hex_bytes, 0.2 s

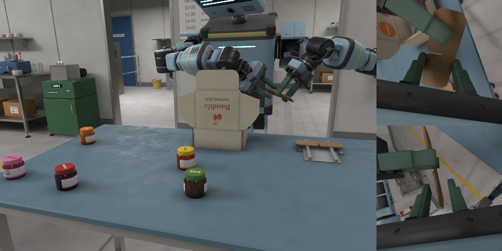R 304 181 1058, 79 59 16, -56 81 -19, 30. L 337 190 1024, -61 79 -7, 65 56 51, 45. Base. Camera 355, -1 28 96, 100 3 0

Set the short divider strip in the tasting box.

7FE7FA8867F87FB7FDFFF800800800800800800A43800800800
